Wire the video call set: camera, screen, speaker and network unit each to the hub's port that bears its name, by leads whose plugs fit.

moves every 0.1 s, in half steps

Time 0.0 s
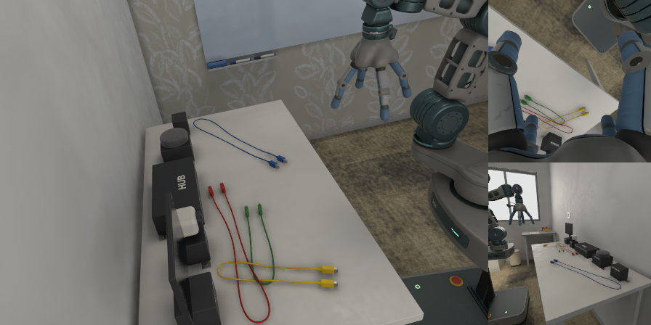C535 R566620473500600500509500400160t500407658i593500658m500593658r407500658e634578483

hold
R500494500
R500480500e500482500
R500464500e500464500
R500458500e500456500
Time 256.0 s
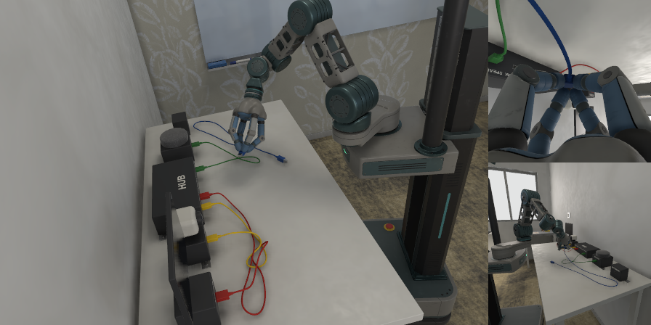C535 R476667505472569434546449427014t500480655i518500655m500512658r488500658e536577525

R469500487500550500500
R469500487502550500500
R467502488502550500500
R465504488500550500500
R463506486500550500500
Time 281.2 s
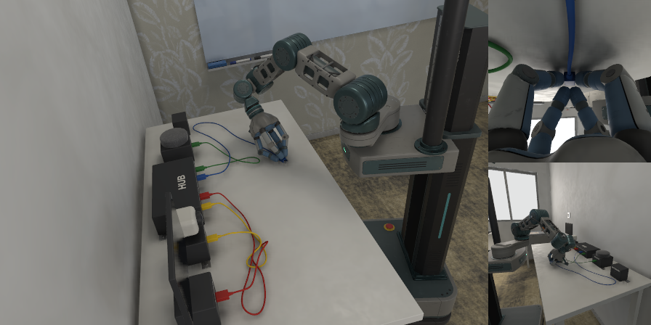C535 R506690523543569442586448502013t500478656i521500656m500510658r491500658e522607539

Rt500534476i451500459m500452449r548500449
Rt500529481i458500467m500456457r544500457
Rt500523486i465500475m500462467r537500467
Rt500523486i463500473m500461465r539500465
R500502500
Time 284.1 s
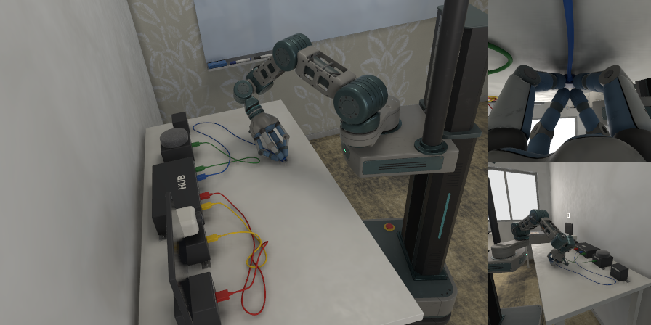C535 R506690523543569442586449502013t500481655i519500655m500513658r488500658e522607539

R500464500
R502456500
R500470500
hold
hold
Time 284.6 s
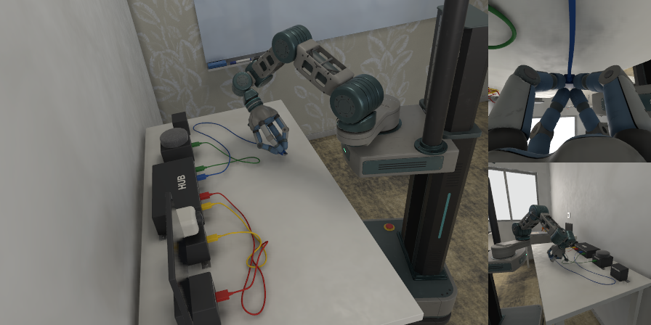C535 R506683523543569442586449502013t500481655i519500655m500513658r488500658e522601539

hold
R486478515500510500500
R468456528500520500500
R453442545500534500500
R445440555500544500500e490438569
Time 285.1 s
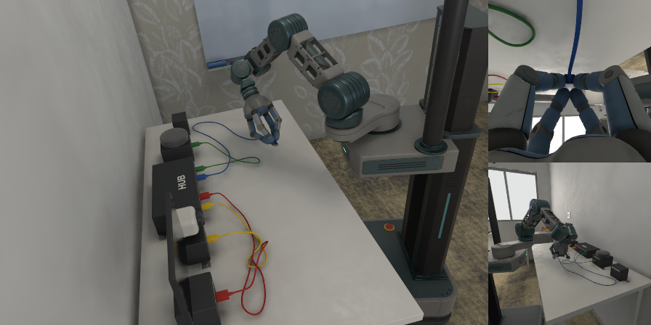C535 R498674530532570436585449486013t500481655i519500655m500513658r488500658e520593545

R442450561498550500500e499442575
R443466565498552500500e507458574
R447478565498552500500e512478567
R450486560498552500500e516486556
R451490558498552500500e520490543
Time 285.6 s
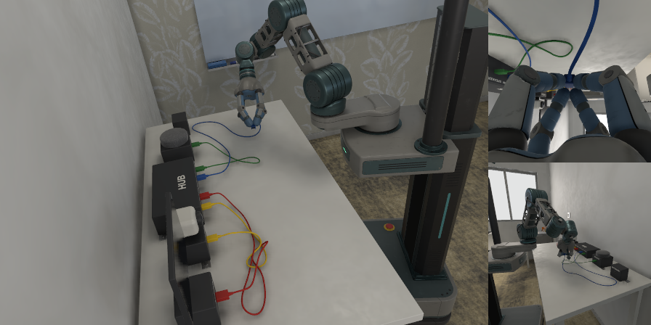C535 R483667546499569428569449450013t500481655i519500655m500513658r488500658e522583563

R451492558500552500500e520492531
R453494557500550502500
R455496557500550502500
R455498557500552500500
R453498555500552500500
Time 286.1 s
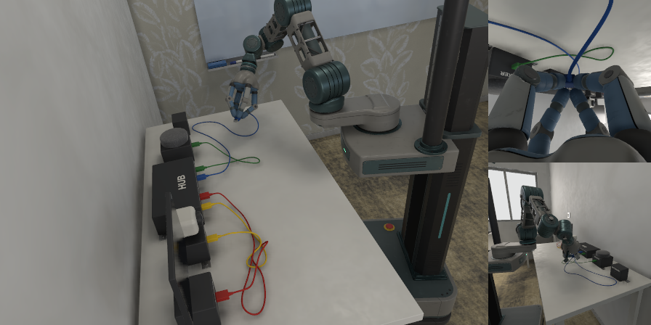C535 R469665561467569436539448424013t500481655i519500655m500513658r488500658e526582569

R453498555502550502500
R451500558502550502500
R449500558500552500500
R448502560500552500500
R444504563502550500500
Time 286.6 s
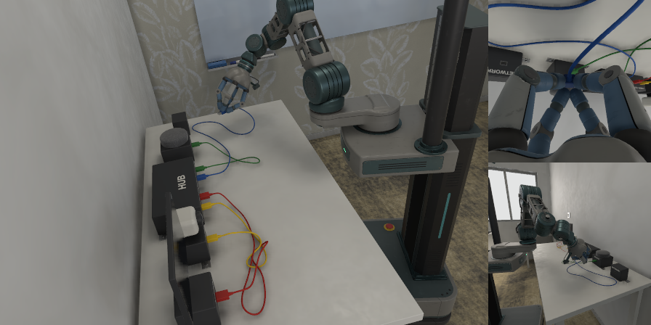C535 R455665578442569457501448414013t500481655i519500655m500513658r488500658e528581568

R440508564502550500500
R431514569502550500500
R423520571502548502500
R422522561502536502500
R424520542502522500500
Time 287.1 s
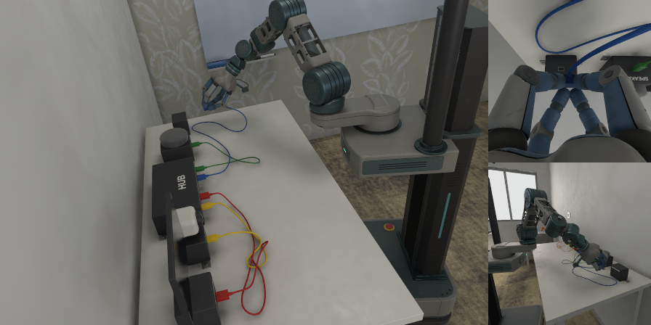C535 R438669594430569481470449420013t500481655i519500655m500513658r488500658e522585568

R438516519502510500500
R456510502
R477504494
hold
hold
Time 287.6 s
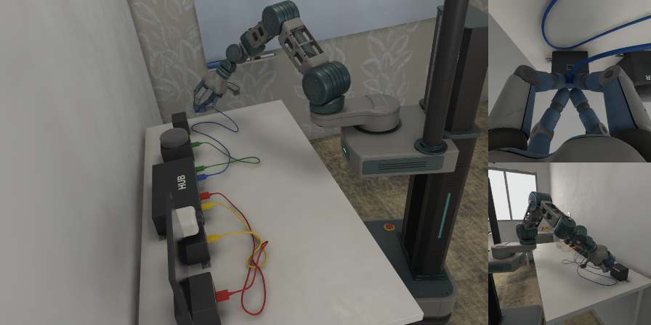C535 R428672597430570485467449421013t500481655i519500655m500513658r488500658e517589569

hold
hold
R498512498
R495524497
R489536496500498502500
R487540496
